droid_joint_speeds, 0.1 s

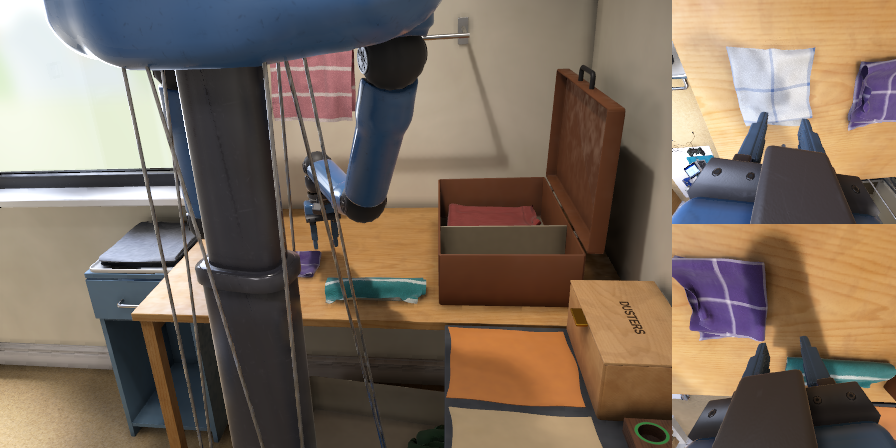R joints -41 23 73 0 -98 13, 447 107 853, -2 -3 -100, 47 -88 1, 45. L joints 35 5 98 4 -103 -36, 408 423 852, 5 -5 -100, -4 -100 5, 45. Torso joints 733. Base. Camera -895 -507 1516, 85 37 -38, 37 -93 -8

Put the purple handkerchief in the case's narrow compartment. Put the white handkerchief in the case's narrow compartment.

[-0.06, 0.21, -0.43, 0.06, 0.31, 0.49, 0.52, 0.20, 0.28, -0.44, -0.03, 0.08, 0.19, 0.53, 0.000, 0.000, 0.000, 0.00]
